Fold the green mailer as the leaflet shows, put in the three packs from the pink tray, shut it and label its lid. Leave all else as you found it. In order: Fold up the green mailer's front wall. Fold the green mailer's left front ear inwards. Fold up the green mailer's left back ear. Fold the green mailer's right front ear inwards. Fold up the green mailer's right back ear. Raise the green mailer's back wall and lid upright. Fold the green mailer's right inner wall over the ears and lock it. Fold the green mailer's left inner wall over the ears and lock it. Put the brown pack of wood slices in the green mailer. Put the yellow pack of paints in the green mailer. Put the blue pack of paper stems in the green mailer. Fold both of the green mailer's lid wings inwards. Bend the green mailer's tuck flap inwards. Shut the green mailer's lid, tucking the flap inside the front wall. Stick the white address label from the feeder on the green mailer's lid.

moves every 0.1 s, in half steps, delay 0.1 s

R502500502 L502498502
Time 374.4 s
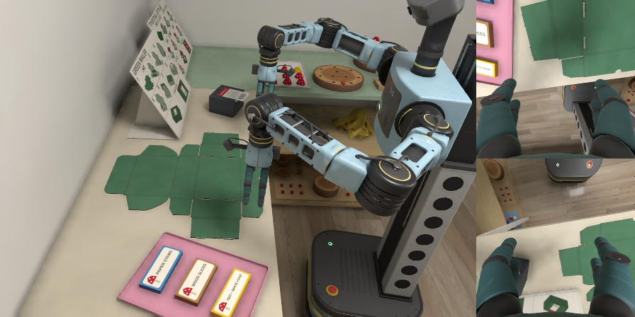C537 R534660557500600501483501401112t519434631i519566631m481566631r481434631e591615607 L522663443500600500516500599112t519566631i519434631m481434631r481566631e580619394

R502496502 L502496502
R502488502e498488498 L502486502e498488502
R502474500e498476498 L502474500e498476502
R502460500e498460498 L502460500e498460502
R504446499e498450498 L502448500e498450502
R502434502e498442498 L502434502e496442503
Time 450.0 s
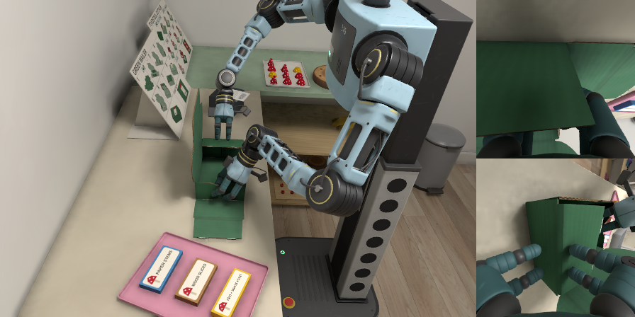C537 R498685518500574433499433426034t519475609i519525609m481525609r481475609e538596601 L498694467450586490505491401000t519506628i519493627m481495630r481508630e560635405

R502536484540500500500e434456436
R500536492546500500500e432452424
R500534498550500500500t500501500i500503501m500501501r500501500e440462422
R498532500552500500500t500503499i500496498m500496498r500504498e452478426
R498532502554500500500i500494497m500494497r500505498e464500432
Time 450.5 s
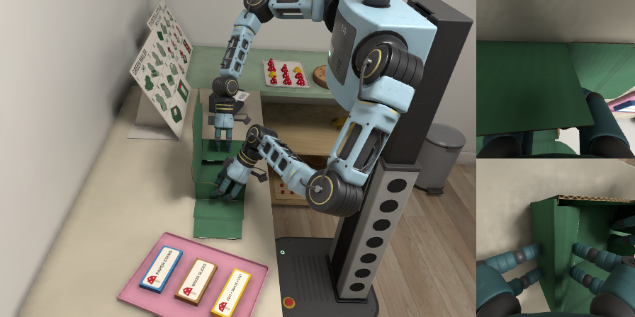C537 R499692516500590456500456410036t519475609i519527612m481526611r481475609e525588588 L498694466450586490505491401000t519506628i519493627m481495630r481508630e560635405

R498534504554502500500i500494497r500505498e474520438
R500534506552502500500t500503498m500496498r500504499e480532440
R500530506548502500500t500504498i500495497m500496498r500505499e486536446
R500524506540500500500m500495498r500505499e492536456
R502514508524500500500t500504500i500495498r500506499e500532480
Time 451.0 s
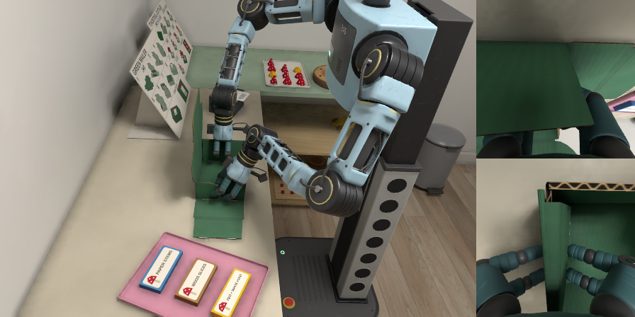C537 R498698518500600491499491400024t519480607i519520607m481520607r481481606e520591576 L498694466450586490505491401000t519506628i519493627m481495630r481508630e560635405

R502508510508500500500t500503499m500496499r500506499e508524506
R502506512494500498500t500503499i500496499m500496499r500507498
R502504512486500498500t500503498i500495499m500495499r500507497
R502502510482500498500t500503498i500494498m500494498
R502502508480500500500m500493497 Lt500483491i500523487
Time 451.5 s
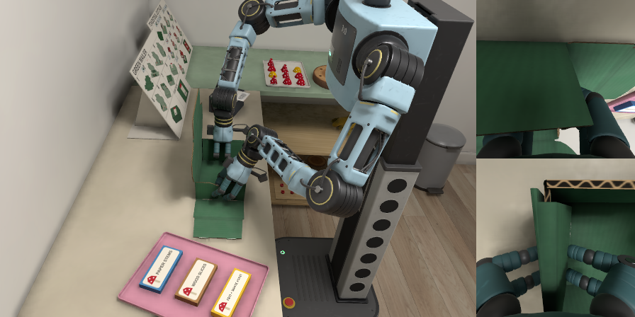C537 R498698518499600493500493400021t519483607i519520607m481520606r481483607e521594576 L498694466450586490505491400000t519506628i519493627m481495630r481508630e560635405

R502500508478500500500t500503498i500492496m500492496r500507496
R502498508478500500500m500491495
R502498508484500498500t500503498i500491495m500490495r500507496
Ri500490494m500489494
Ri500489493r500507496
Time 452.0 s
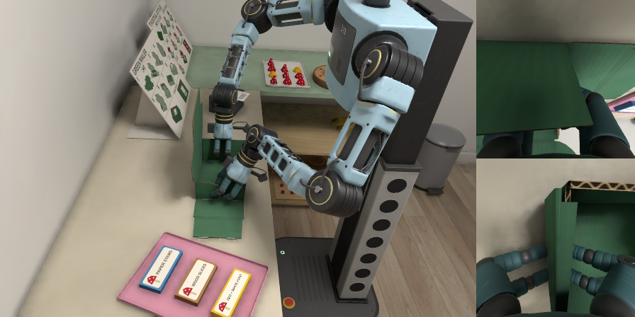C537 R498698519499598481500481402019t519484607i519520608m481519607r481485606e524595582 L498694467450586490505492400000t519506628i519493627m481495630r481508630e560635405

Rt500503497m500489493r500507496
Rt500503497r500507496
Rt500504497r500507496
Ri500493495r500507496
Ri500494496m500494496r500506497
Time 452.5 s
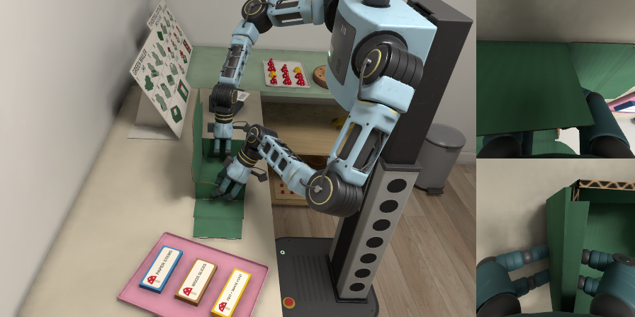C537 R498698519500598480500480402012t519486606i519515605m481514605r481487604e524595583 L498694467450586490505492400000t519506628i519493627m481495630r481508630e560635405

R502498498502500500500t500500499i500498499m500498499r500502499
R500496492506500500500t500498500i500502500m500501500r500498500
R500494488508500500500t500496500i500504500m500503500r500496500
R500494486512500500500t500499500i500501500m500501500r500500499
R502504490520500500500t500499500m500501500r500500499
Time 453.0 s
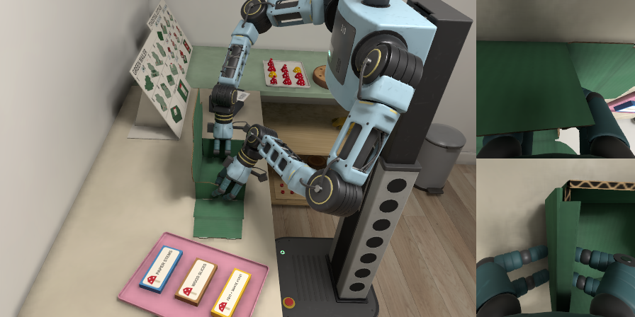C537 R498698518499599483499483401017t519483607i519516606m481515605r481484605e524595582 L498694467450586490505491400000t519506628i519493627m481495630r481508630e560635405

R504514498532500498500t500498503i500500504m500500504r500497504
R504514502t500501500i500499501m500499501r500501501
R502506504514500500500t500506497i500493497m500493497r500508497
R502500506498500500500t500510493i500488491m500488491r500514491
R502496506488500500500i500489492m500489492r500513491
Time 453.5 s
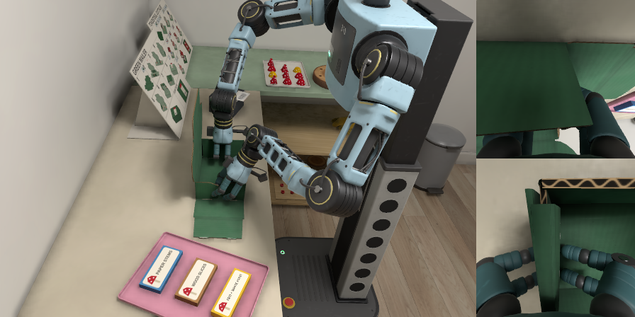C537 R498699519500600497499497400012t519485607i519513606m481513605r481485606e521596575 L498694467450586490505491400000t519506628i519493627m481495630r481508630e560635405

R502494504482500500500t500508496i500490494m500489494r500513493
R502494500480500500500t500507496i500492497m500491496
R502494498478500502500
R502494498480500500500i500491495m500490494r500510494e512498526
R502494498484500500500i500491493
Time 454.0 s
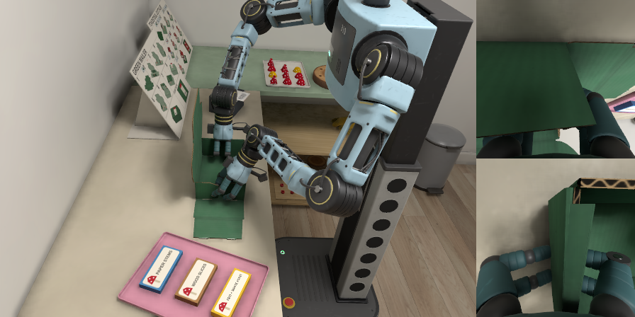C537 R498699519500599485499485401004t519489606i519510606m481509606r481490605e523596580 L498694467450586490505491400000t519506628i519493627m481495630r481508630e560635405

Rm500490492r500510493
Ri500490492
R500498500t500506497
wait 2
R498492500488498512500 Lt500489495i500514493m500519489r500481490
R496488500476498524500 Lt500498500i500503499m500503499r500497499
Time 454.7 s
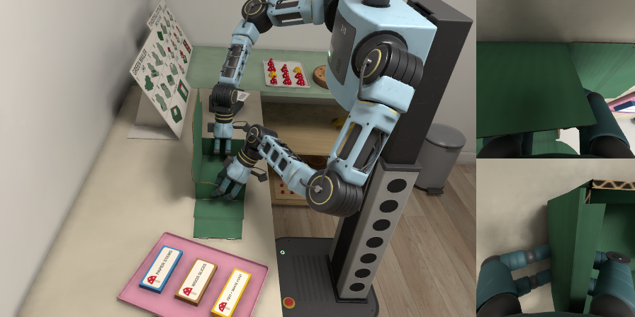C537 R498698519500598480499480402004t519489606i519510606m481510606r481490605e524595583 L498694467450586490505492400000t519506628i519493627m481495630r481508630e560635405

R496484500466496534500m500489490 Lt500502500i500498500m500498500r500502500
R496482502464496538500 Lt500504500i500496501m500496500r500503500
R496484502466494540500i500489491m500487487 Li500496501r500503500
R496486502470492542500t500505498i500490491m500488487
R498494502476492538500t500504498i500491492m500489488r500509493 Lt500502501i500494503
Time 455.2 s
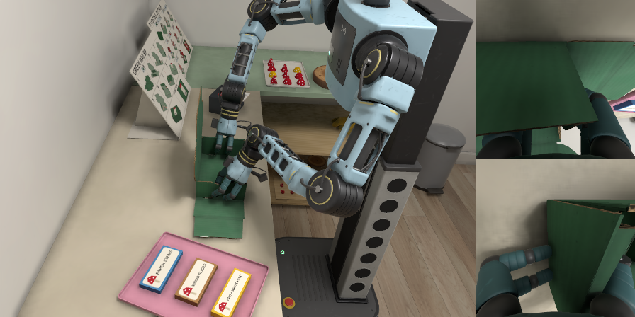C537 R497696519482591463507463407006t519489606i519511608m481511609r481489607e531597592 L498693467449586490505492400000t518509628i519493625m481492630r481512631e560635405

R498502502482494532500t500503499i500493494m500492491r500506495 Lr500501499
R498510502486496522500t500502499i500498498m500497497r500503498 Lt501503502i500493504
R500514502t500500499i500501500m500501500r500500499 Li500492504
R500518502t500499500i500501500m500502500r500500499 Lt501504502i500491504
R504518502 Li500491504
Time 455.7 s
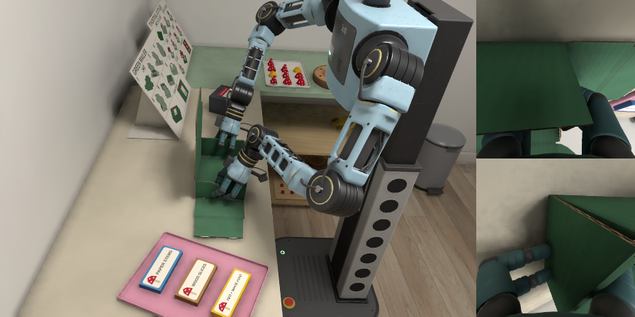C537 R496696518469583454515457411009t519487607i519512608m481511610r481487607e538602598 L498694467450586490505491400000t518508628i519492626m481491630r481513630e560635405

R504518502t500498500i500501500m500502500r500499500 Lt501505502i500490504
R504520500i500501499
Rr500499500 Lt501506503i500489505
Rr500499500 Li500488505
Lt500507502
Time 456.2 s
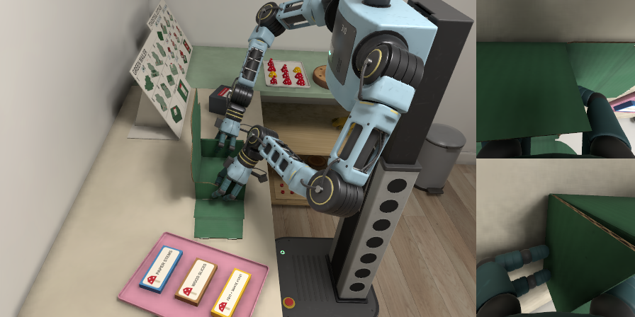C537 R496697518469583453515455412015t519485606i519516608m481514610r481486606e538603597 L498694467449586490505492400001t519508628i519491626m481491630r481513630e560635405

Rr500499501 Lt500507502i500487505
Ri500498499 Lt500508502
Ri500497499 Li500486505
Lt501507503
Li500486505
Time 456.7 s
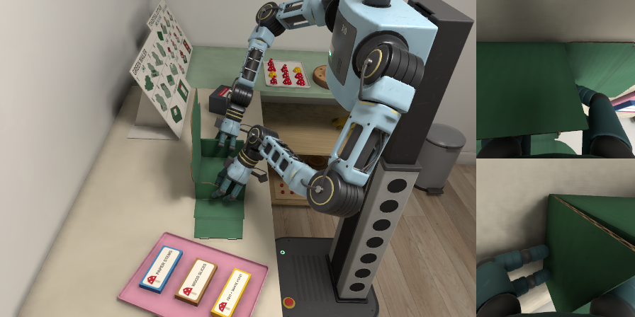C537 R496697518470583452515455412015t519485607i519516608m481514610r481485607e538603597 L498694466449586490505491400006t519512629i519490626m481491630r481513630e560635405

Ri500497500 Lt501504502
R504508502 L500508498i500486505
R504498504 L500504500t500503502
R504496516 L500504514i500486505
R502496534 L500504532t500502501i500486505
R502498550t500501500r500501500 L502506548
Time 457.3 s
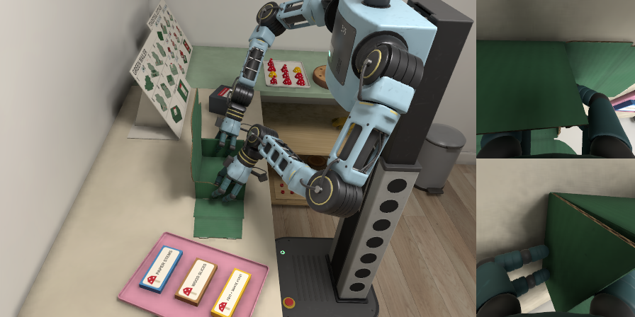C537 R496696519469582453516455412013t519485607i519514608m481514610r481485607e538603598 L498693467449586490505491401011t519514631i519487628m481491630r481513630e560635405

R500500558 L502506556t500499499i500489504
R500502560 L502506558t500497499
R500502560i500500501 L500506556t500496499
R502502546i500501500r500501499 L500506542t500497499i500490504
Lt500498499i500491503
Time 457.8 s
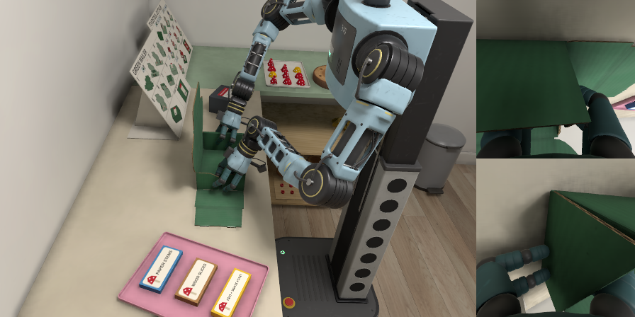C537 R496696530467581452517455412012t519485607i519514608m481514610r481485607e543599603 L498693479449586490505491401010t519512630i519486629m481491630r481513630e557638414

Li500492503
Li500493502
hold
Rr500501500 Li500494502
R500500500t500496501i500503500m500506499r500498500 L502506500i500495502
R500494500i500504501m500505499r500496501 L502502500
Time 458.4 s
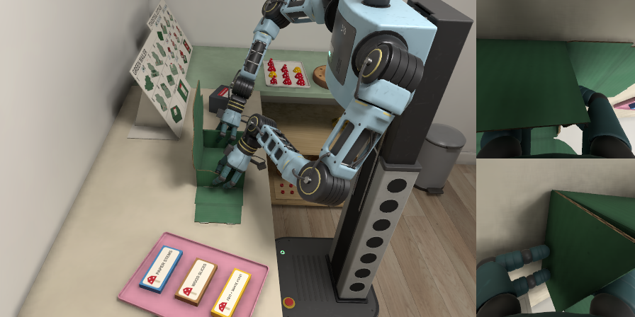C537 R496696532467581452517455412013t519485607i519515608m481514610r481485607e543598605 L498693481449586490505491400009t519511629i519485629m481491630r481513630e557638417

R500490498502500498500t500495502i500507501m500506499r500494502 L502498498500500494500t500506501i500487503m500490500r500506501
R502488496506502486500i500506501 L498492494502500480500t500508502i500483504
R504492496512504474500t500492503i500509502m500508501r500492503 L496486492504502468500t500508502i500482504m500491501r500506501
R502494496518506466500i500506502r500493502e436450458 L494482492508502460500i500485502
R502498496524506466500 L494480492508504456500i500501500
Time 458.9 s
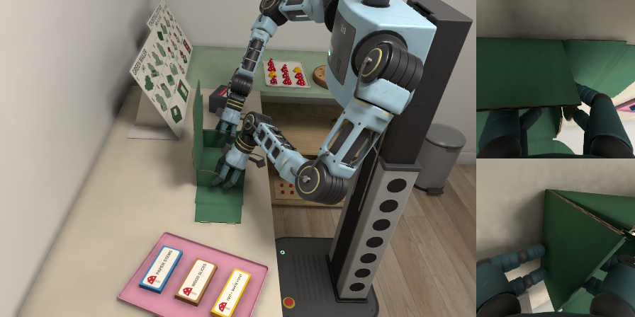C537 R496695532472584454514456411028t519479609i519523609m481522609r481479609e540594603 L498692480457590491504492400029t519518631i519473632m481482631r481518631e555638417

R504500494528504466500m500502501e456484458 L496478492508504454500t500501500i500510499
R508500492528504468500 L496478494508504454500i500512499m500499500
R508500490530502468500e470512460 L496478494508502456500i500508499
R508500490526502472500e476518464 L496468492508502460500
R506502492518502480500e484516474 L498440488506502470500
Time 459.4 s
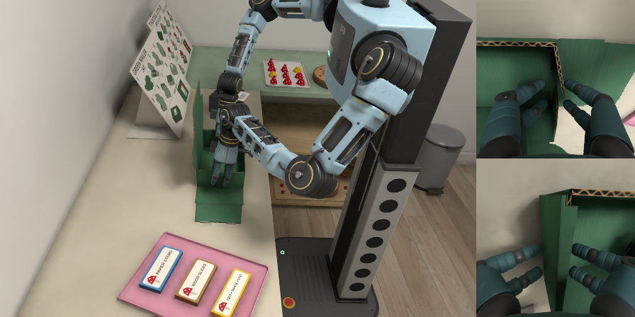C537 R497695532491595472502472404036t519474611i519526611m481526611r481474610e530589595 L497688479487599497500497400026t519520631i519478632m481480631r481520631e549635419

L500422476508502482500t500503500i500498500m500497500r500503500
L502428456518500492500
R502498500 L502448434530500498500
L500468420540500500500
L500478412544500500500
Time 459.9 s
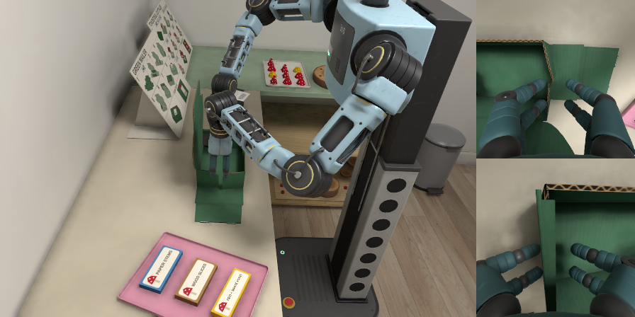C537 R498695531500598479499479402036t519474611i519526611m481526611r481474610e528591592 L497676474500600508499508400029t519523631i519477631m481477631r481522631e548633413

L500480410546500500500
L500482420540500500500
L500488448526500500500
hold
hold
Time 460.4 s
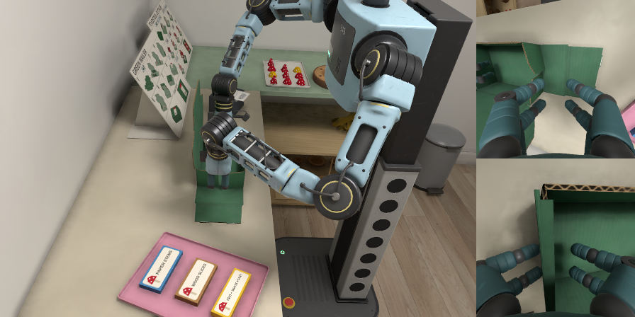C537 R498695531500598479499479402036t519474611i519526611m481526611r481474610e529591592 L497672458500593536499536407030t519523631i519477631m481477631r481523631e560630396

hold
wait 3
R504498500 L502498500
L504498500
hold
L504498498
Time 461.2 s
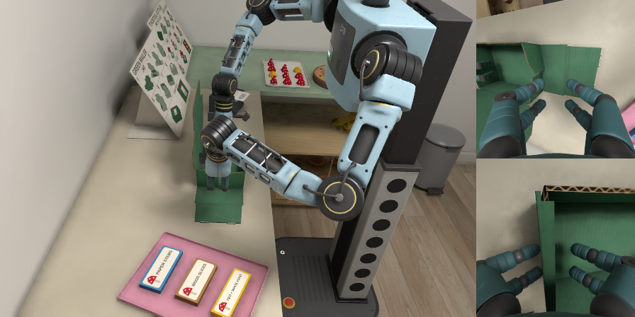C537 R498695531500598479499479402037t519474611i519526611m481526611r481474610e529591592 L497672457500593537499537407030t519523631i519477631m481477631r481523631e561630396

hold
hold
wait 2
Lt500504501i500496501m500496501r500505501
Lt500517503i500483503m500483503r500517503
Lt500529502i500469502m500470502r500532502
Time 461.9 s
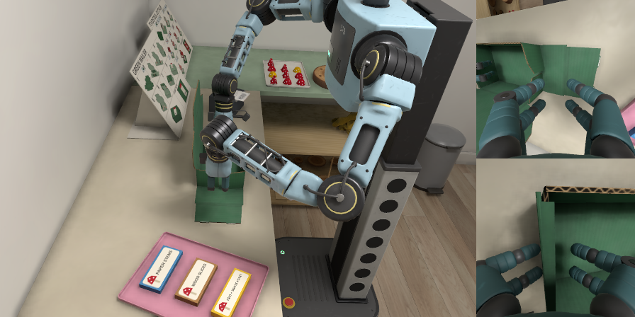C537 R498695531500598479499479402037t519474611i519526611m481526611r481474610e529591592 L497671457500593537499537407034t519526632i519475632m481475632r481525632e561630396

Lt500536499i500464499m500465499r500536499
Li500472497m500471497r500528497
Lt500515497
Lm500492498
Li500497499r500503499
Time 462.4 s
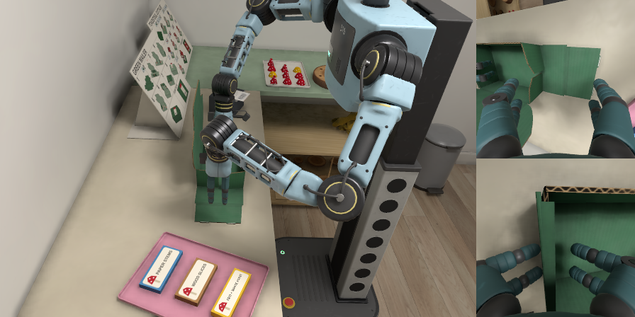C537 R498695531500598479499479402037t519474611i519526611m481526611r481474610e529591592 L497671457500593537499537407112t519565631i519436632m481436632r481564632e561630396

Rt500498502i500502502m500502502r500498502 Lt500497500i500502500m500502500r500497500
R502498498506498500500t500486514i500512514m500512514r500488514 L502502496502500500500t500488500i500511500m500511500r500489500
R502498494512500500500t500489513e490506484 L502508492506500500500t500488500r500489500
R502498492518500500500 L502512488508500500500t500489499i500510499m500510499r500490499
R502496490520500500500t500496504i500506505m500506505r500494505e486510476 L502516484510500500500t500489500i500509499m500510499r500490499
R502496490520500500500t500497502 L502516484510500500500t500488494i500510499m500510499r500489498
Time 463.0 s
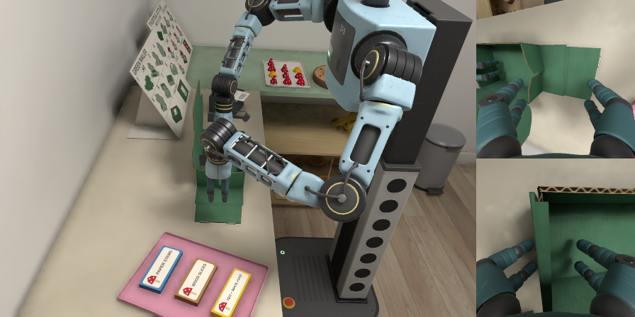C537 R498695531500599484499484401059t519462624i519537624m481537624r481463623e527591590 L497672456501592540499540408091t519553631i519446632m481445632r481554631e562630395

R502496490520500500500i500502501m500502501 L502516484510500500500t500487489i500511494m500511494r500488492
R502496490520500500500 L502514484508500500500t500483483i500512488m500513488r500485486
R502496490520500500500 L502514484508500500500t500495492i500516483m500517483r500485484
R502496490522500500500 L500514484508500500500t500495494i500505492m500505492r500495492
R502496490522500500500 L502516486510500500500t500497497i500505494m500505494r500495494
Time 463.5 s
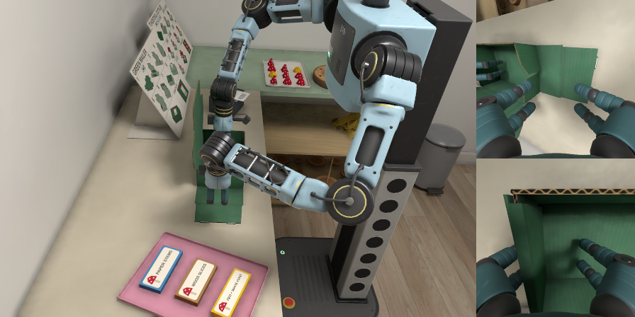C537 R498694529500600499499499400065t519459626i519541626m481541626r481459626e524592584 L497676453501589546499546411052t518532617i519464621m481464621r481534619e565630393

R502502492516500500500 L502516486510500500500t500498499i500499500m500499500r500499500
R502510496 L502516486510500500500t500496499i500508498m500507498r500492498
R502518500 L502514486508500502500t500499500i500501500m500501500r500499500
R502520502 L502516486508498500500t500496498i500506498m500506498r500495498
R502516500 L502514486508498500500t500494497i500509496m500510496r500491496
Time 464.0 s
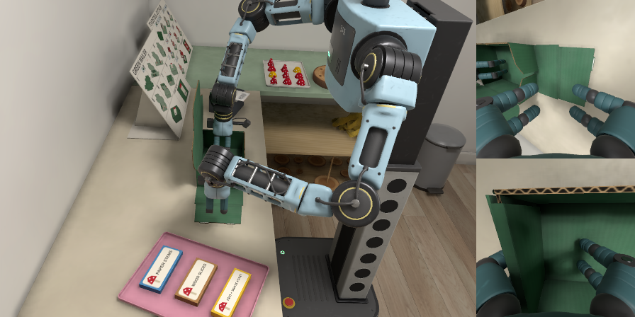C537 R498695528500600509499509400065t519459626i519541626m481541626r481459626e521593578 L497679450501586552499552414042t518528614i519470616m481470616r481527615e567630392

Rm500501500 L500514484510500500500t500493496i500510495m500510495r500490495
L500516484510500500500t500503500i500498498m500498498r500504499
Ri500502501 L500518486510500500500
Rm500502501 L500518486508500500500
L500520488508500500500
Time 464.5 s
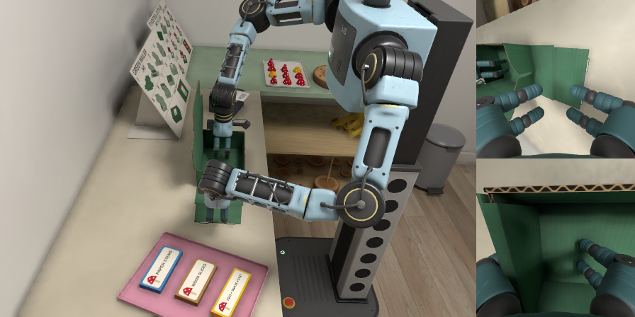C537 R498696527500600508499508400065t519459626i519540625m481540625r481459626e522594578 L497682447501582557499557418036t518527612i519474613m481475613r481525612e569630392

L500520488508500500500
Rm500503501 L500524488508500500500m500499500
Ri500503501 L500524488508500500500
Ri500503502 L500524488508500500500
L500516490
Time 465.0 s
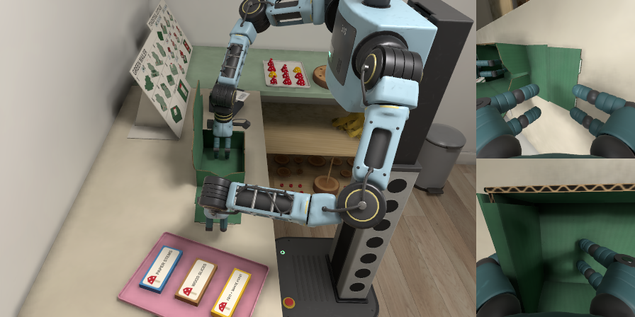C537 R498696527500600507499507400065t519459626i519540625m481540625r481459626e522594578 L497687444501578562499562422041t518529613i519472613m481472613r481528612e570631393

hold
Ri500504501m500504501 L500502498
Rr500501500
hold
Rt500501500
Ri500505501m500505501
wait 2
Ri500505502 L498500502
Rm500505501
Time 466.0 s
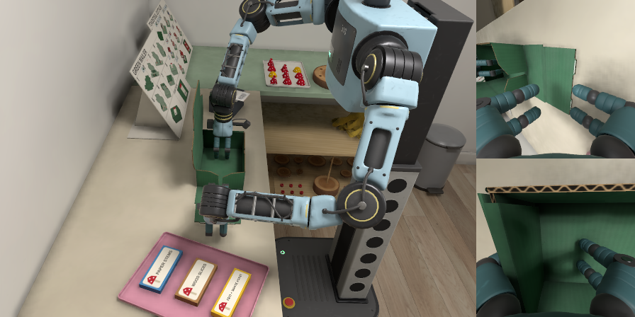C537 R498696528500600507499507400065t519459626i519540625m481540626r481459626e522594578 L497689443501577564499564423041t518529613i519472613m481471613r481528612e570631393

Rr500501500
Ri500506501m500505501
hold
Rm500506501
Rr500501500 L502504502
Ri500506501 L502518506
L502530512
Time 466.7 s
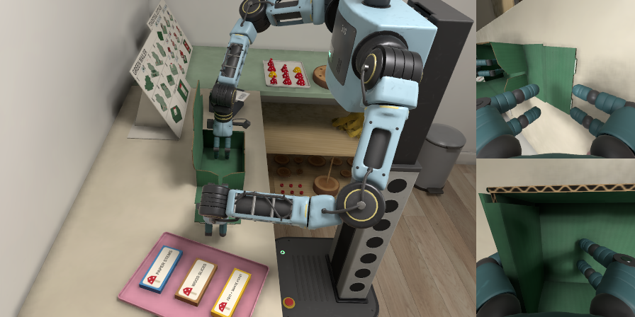C537 R498696528500600507499507400065t519459626i519540626m481541626r481459626e522594579 L497689443501577564499564423041t518529613i519472613m481471613r481528612e570631394

L500538514
Ri500507501 L500536516
L500524518
L500512524
Rm500506500 L500502528
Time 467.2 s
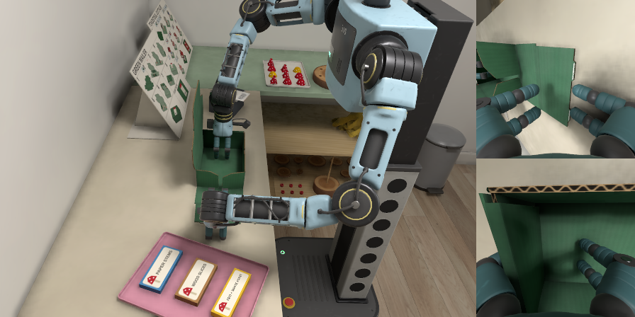C537 R498696528500600507499507400065t519459626i519540626m481541626r481459626e522594579 L497696446501577564499564423041t518528613i519472613m481471613r481528612e569633397

Rt500499500 L502500528
L500500522
hold
L502498518
Rt500501500i500510500 L502494518
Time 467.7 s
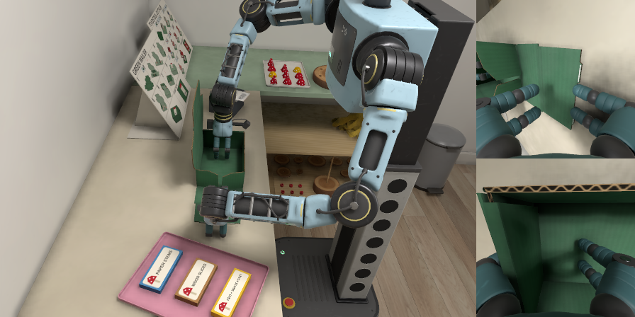C537 R498696527500600507499507400065t519458626i519539626m481542626r481458626e522594579 L497696448501577563499563423041t519529613i519472613m481471613r481529613e568634398

Rm500504500 L502490516
Ri500511500 L502486516
Rt500502500m500504501r500503500 L502484516
Rm500503501 L502484516t500499499
Ri500506501m500502501 L502484516r500499499
